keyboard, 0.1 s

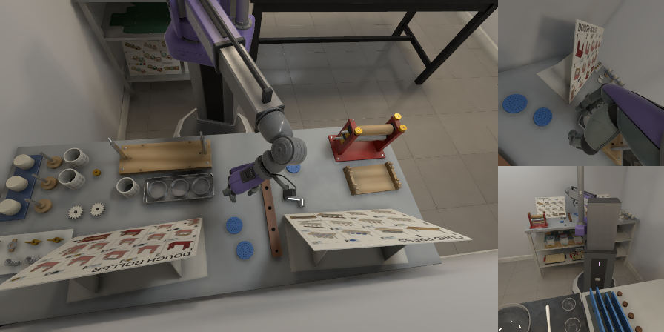R 24 675 227, 0 100 0, -96 0 -27, 36, tips 15 22 122, 24 73 123, 6 73 123, -9 31 79, -18 32 70. Base. Camera 1705, 6 90 43, 100 -7 0

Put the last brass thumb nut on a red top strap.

> a29 f4 s3 e2
